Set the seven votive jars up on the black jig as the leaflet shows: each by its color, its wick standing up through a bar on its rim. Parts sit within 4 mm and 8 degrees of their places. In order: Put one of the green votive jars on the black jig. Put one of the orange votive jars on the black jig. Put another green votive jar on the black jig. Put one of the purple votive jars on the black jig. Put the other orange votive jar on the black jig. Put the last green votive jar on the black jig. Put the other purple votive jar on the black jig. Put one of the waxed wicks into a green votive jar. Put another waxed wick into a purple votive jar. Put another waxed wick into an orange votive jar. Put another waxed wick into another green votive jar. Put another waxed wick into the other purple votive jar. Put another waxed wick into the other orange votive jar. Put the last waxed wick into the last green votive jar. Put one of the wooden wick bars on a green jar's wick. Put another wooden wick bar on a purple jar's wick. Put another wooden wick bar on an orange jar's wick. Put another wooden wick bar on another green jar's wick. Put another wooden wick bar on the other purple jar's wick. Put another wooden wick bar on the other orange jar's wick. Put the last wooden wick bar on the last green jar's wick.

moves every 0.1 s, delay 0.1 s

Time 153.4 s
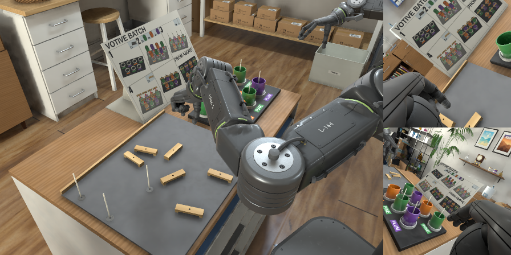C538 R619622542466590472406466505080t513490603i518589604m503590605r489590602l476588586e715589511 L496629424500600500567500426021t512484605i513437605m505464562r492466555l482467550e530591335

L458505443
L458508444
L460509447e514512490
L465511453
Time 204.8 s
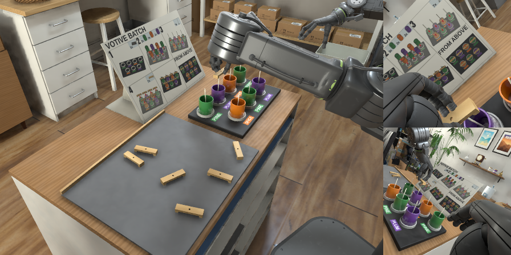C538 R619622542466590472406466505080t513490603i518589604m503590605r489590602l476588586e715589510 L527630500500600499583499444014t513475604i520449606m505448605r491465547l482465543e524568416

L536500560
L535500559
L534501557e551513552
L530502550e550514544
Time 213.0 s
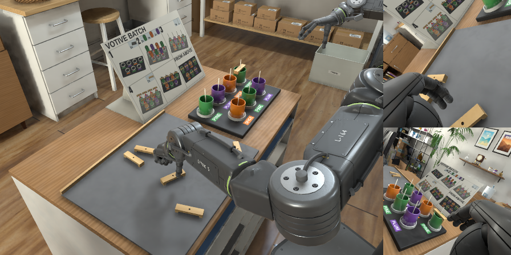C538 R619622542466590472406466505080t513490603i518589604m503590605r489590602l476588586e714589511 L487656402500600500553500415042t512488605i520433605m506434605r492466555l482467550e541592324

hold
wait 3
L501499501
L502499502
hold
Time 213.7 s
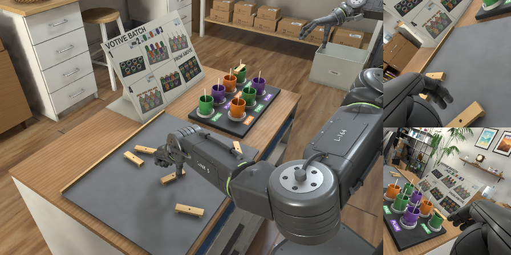C538 R619622542466590472406466505080t513490603i518589604m503590605r489590602l476588586e714589511 L487657402500600500553500415042t512488605i520433605m506434605r492466555l482467550e541592324

hold
hold
hold
L500503499t500495500i500505500m500505500
L499507499
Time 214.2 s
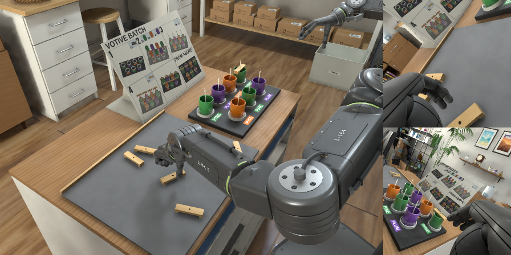C538 R619622542466590472406466505080t513490603i518589604m503590605r489590602l476588586e714589511 L487657403500600500553500415042t512488605i520433605m506434605r492466555l482467550e540592324

L499512499t500495500i500505500m500505500
L500514499t500495500i500504500m500505500
L500513499t500495499i500504500m500505500
L500509499t500495499i500504500m500505500e498502502
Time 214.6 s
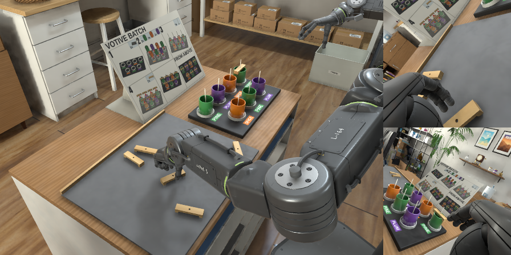C538 R619622542466590472406466505080t513490603i518589604m503590605r489590602l476588586e714589511 L487660403500600500553500415030t513482605i520439605m506440605r492466555l482467550e539592325

Lt500496500i500504500m500505500e499502501
L501501500t500497500i500504500m500505500
Lt500497500i500504500m500505500
Lt500496500i500504500m500505500
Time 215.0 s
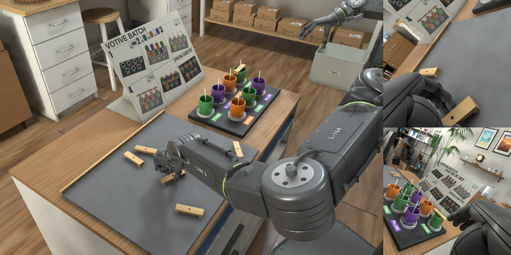C538 R619622542466590472406466505080t513490603i518589604m503590605r489590602l476588586e714589511 L487663403500600500553500415019t513477604i520444605m506447605r492466555l482467550e539592326

Lt500501500i500504500m499500500
Li500504500
Lt500498499i499500500m500502499
Lt501491499i499500500m500505499r500500499l500500499
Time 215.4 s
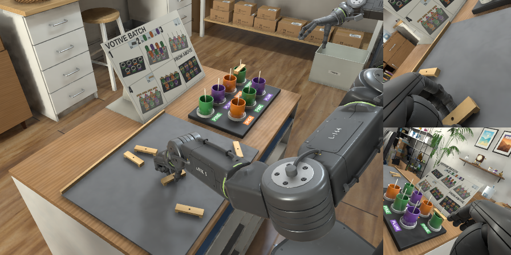C538 R619622542466590472406466505080t513490603i518589604m503590605r489590602l476588586e714589511 L487662403500600500553500415017t513478605i520449605m505448605r492466555l482467550e539592326

Lt501488497i499502499m500506498r500500497l500500498
Lt501490498i500504499
Lm500506498l501500498
Lt500491498r500500498l501500498
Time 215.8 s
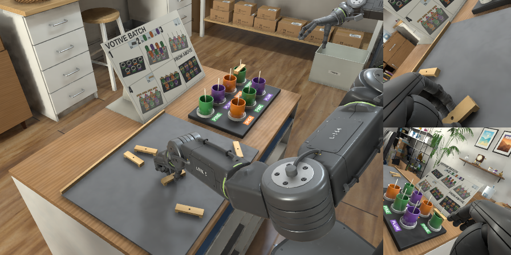C538 R619622542466590472406466505080t513490603i518589604m503590605r489590602l476588586e714589511 L487662403500600500553500415014t513475604i520448605m505449606r492466553l482467548e539592326

L501498499r500500498
L501494499r500500498l500500498
L501487499
L501477500r500500498l500500498
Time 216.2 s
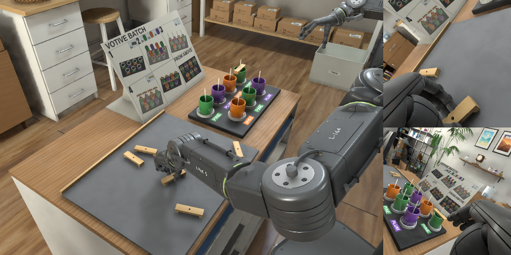C538 R619622542466590472406466505080t513490603i518589604m503590605r489590602l476588586e714589511 L487662403500600500553500415014t513475605i520448605m506449606r492466551l483467546e539592325

L502468503
L506461508e505502496
L513458518500498500500m499506497r500499499l500499499e501501499
L522459531500497500500e494501505
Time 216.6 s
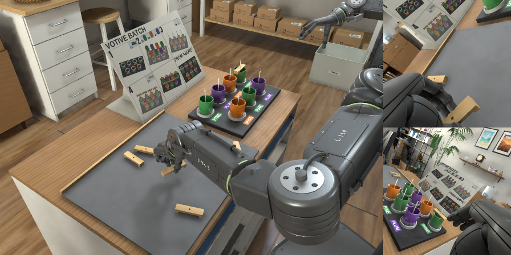C538 R619622542466590472406466505080t513490603i518589604m503590605r489590602l476588586e714589511 L488653404500600500553500415014t513475605i520448605m506449606r492466549l482467544e541592324

L530464542500495500500
L535471549500494500500
L537477553500494500500r499499499l500499499
L538482554501494500500
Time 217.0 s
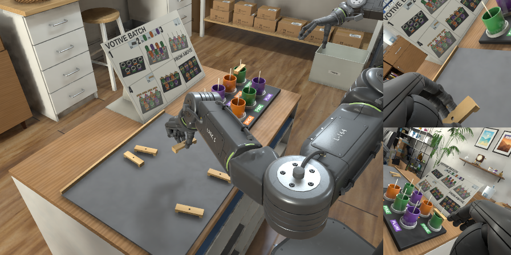C538 R619622542466590472406466505080t513490603i518589604m503590605r489590602l476588586e714589511 L496640416500600500558500418014t513476605i520448605m505450605r492466548l482466543e537592327

L539485555501494500500
L540488556501494500500
L540490556501494499500
L540492557501494500500
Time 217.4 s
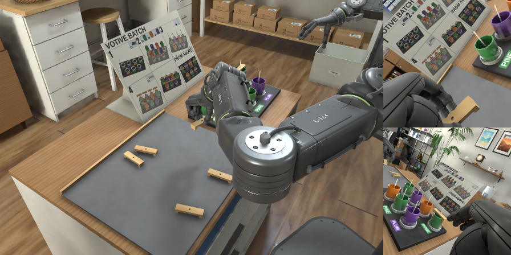C538 R619622542466590472406466505080t513490603i518589604m503590605r489590602l476588586e714589511 L509635434499600500563500423014t513476605i520448605m505450605r491465547l482465543e526587340

L540493557501494500500e472479573
L541495556501494500500
L540495556500494500500
L541496556500494499500e494475586
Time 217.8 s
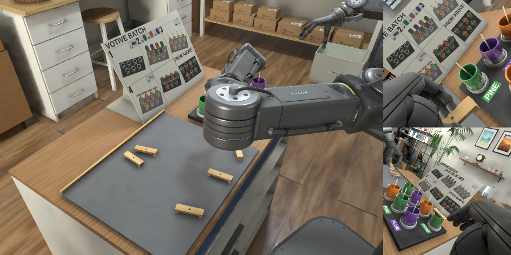C538 R619622542466590472406466505080t513490603i518589604m503590605r489590602l476588586e715589511 L522633454500600500569500427014t513476605i520448605m505450605r491465547l482465543e516580364

L541497557501494499500e504466587
L541498556501494500500e515458587
L540498556501494501500e526456585
L539498556501494501500e535460582
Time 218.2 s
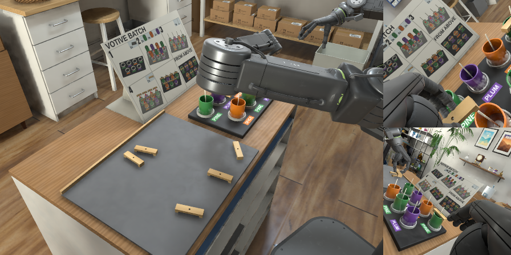C538 R619622542466590472406466505080t513490603i518589604m503590605r489590602l476588586e715589510 L536632473501600500574500433014t513476605i520448605m505450605r491465547l482465543e516570393

L539498556501494500500e542466576
L539498555501493500500e546477571
L539499554501494500500e545491564
L538499552501494500500e542502556
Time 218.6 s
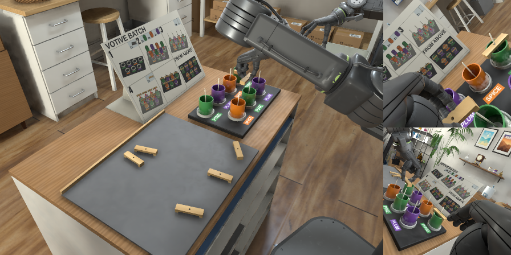C538 R619622542466590472406466505080t513490603i518589604m503590605r489590602l476588586e715589510 L549632492500600500579500438014t513476605i520448605m505450605r491465547l482465543e529558419

L533499546501495500500e537509547
L527499538501496500500e531510536
L520499527
L513499517501499499500
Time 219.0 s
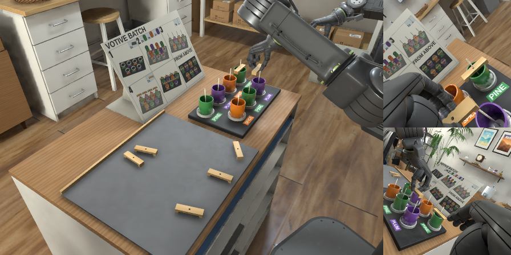C538 R619622542466590472406466505080t513490603i518589604m503590605r489590602l476588586e715589510 L561632509499600500583501444014t513476605i520448605m505450605r491465547l482465543e543558436

L507499509501499499500
L503500504
hold
L500499499500500500500
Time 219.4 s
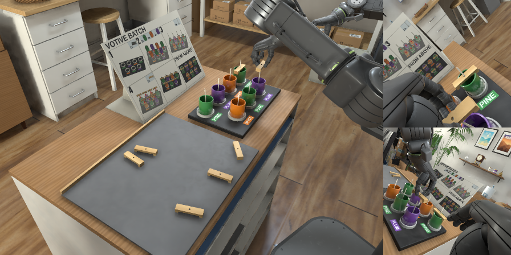C538 R619622542466590472406466505080t513490603i518589604m503590605r489590602l476588586e715589510 L565632514500600500584500445014t513476605i520448605m505450605r491465547l482465543e546560440

hold
hold
L499500499500501500500
L499502499500502501500
L498505499500504501500
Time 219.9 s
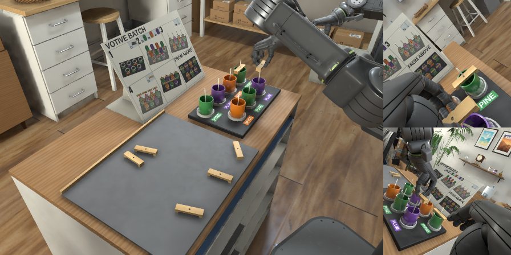C538 R619622542466590472406466505080t513490603i518589604m503590605r489590602l476588586e715589510 L565632514500600500583500445014t513476605i520448605m505450605r491465547l482465543e547560440

L498508499500505500500
L498512499
L499516498500502500500
L500519498
